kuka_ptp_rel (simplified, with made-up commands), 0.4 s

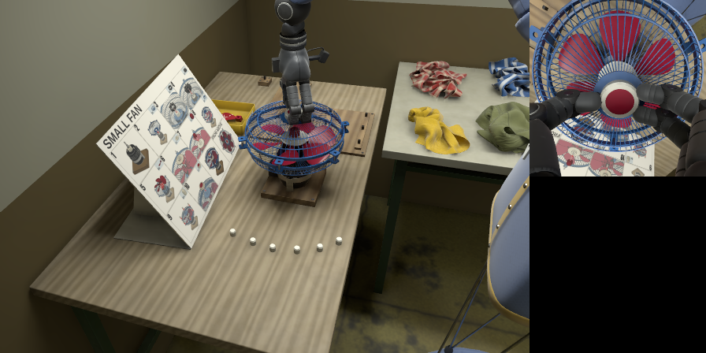R joints 135 28 -125 117 -62 31 49, 663 -110 216, -1 1 -100, -59 81 2, 37, tips 0 -30 159, 15 30 160, -15 30 160. Torso joints 622. Base. Camera 316 779 782, 34 -70 -62, -91 -41 -4

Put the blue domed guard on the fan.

PTP_REL {A1 -0.93, A2 0.07, A3 -0.10, A4 0.31, A5 0.28, A6 -1.12, A7 0.25}
GRIP(22.6)
